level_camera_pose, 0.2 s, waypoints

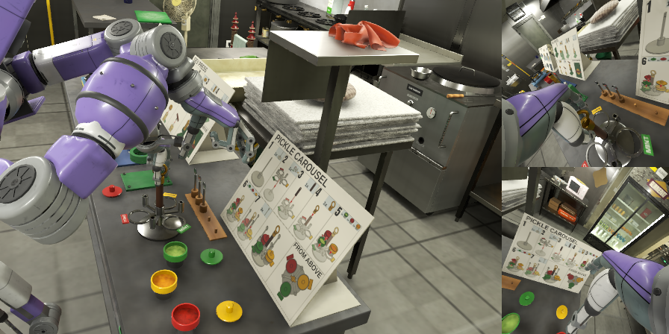R -29 385 716, 0 100 0, 99 0 16, 96, tips 15 -12 123, 23 106 124, 6 106 125, -10 40 66. L -172 582 937, 0 100 0, -6 0 -100, 30, tips 15 -24 124, 24 -69 125, 6 -69 125, -10 -40 66. Base. Camera 748, 5 49 87, 99 -11 0
R493596429500600500599500516096t500500500i500500500m500500500r500500500 L457646484500600500494500400030t500500500i500500500m500500500r500500500 B500500500

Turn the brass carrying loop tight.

Ri499500500m499500500 L457646484500600500494500400024t500496500i500504500m500505500
